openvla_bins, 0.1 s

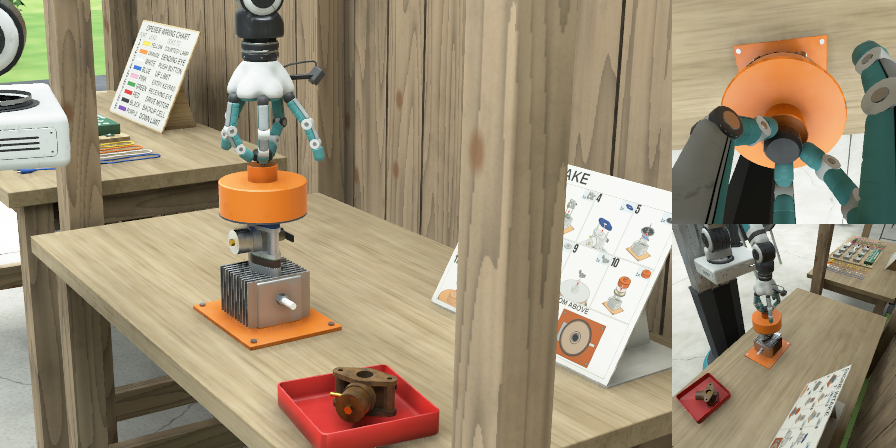R -120 -117 1718, 0 96 27, -48 24 -84, 29, tips 0 -23 146, 89 -29 145, 13 18 146, -13 18 146, -89 -29 145. Base. Camera 1395, 0 -96 -28

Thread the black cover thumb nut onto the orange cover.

128 128 128 128 126 128 24 128 125 129 128 128 128 130 130 129 126 131 129 128 128 128 128 128 128
